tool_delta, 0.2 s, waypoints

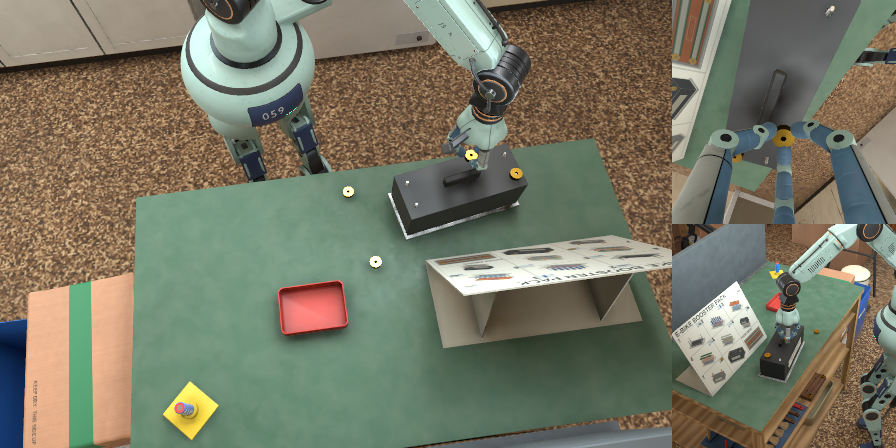R 252 944 557, 1 100 0, -14 0 99, 19, tips 0 -18 146, 16 8 147, -15 9 147. Base. Camera 1097, -3 92 39, 100 3 0

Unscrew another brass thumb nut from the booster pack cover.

R566491499500501552485t500510495i487492493m515491492 B500500500
